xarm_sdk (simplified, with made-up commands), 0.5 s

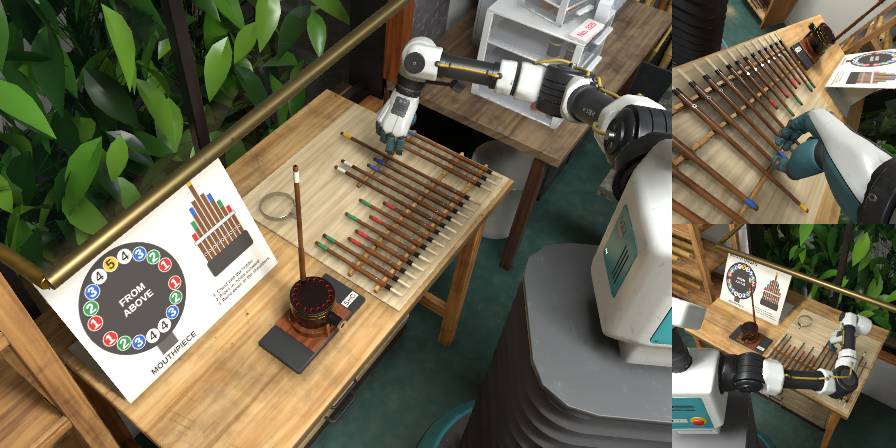R 378 -558 109, 2 -22 -98, 36 91 -20, 14, tips 15 32 125, 24 61 125, 7 61 126, -9 40 66, -21 40 59. Base. Camera 409 572 1136, 7 -64 -76, -99 -11 0
arm.set_servo_cartesian([378.2, -558.5, 109.4, -168.7, 5.3, 159.3])
arm.set_gripper_position(122)
arm.move_thumb(15.2, 32.3, 124.7)
arm.move_index(24.2, 61.2, 125.4)
arm.move_middle(6.7, 61.0, 125.6)
arm.move_ring(-9.5, 40.3, 65.7)
arm.move_little(-21.5, 39.6, 59.1)
base.move(0.0, 0.0, 0.0)

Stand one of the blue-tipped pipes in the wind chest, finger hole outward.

arm.set_servo_cartesian([331.4, -612.5, 75.0, -159.1, 0.1, 149.0])
arm.set_gripper_position(125)
arm.move_thumb(15.3, 31.6, 124.7)
arm.move_index(24.2, 61.3, 125.3)
arm.move_middle(6.6, 61.0, 125.6)
arm.move_ring(-9.5, 40.3, 65.8)
arm.move_little(-21.2, 39.6, 58.5)
base.move(0.0, 0.2, 0.0)
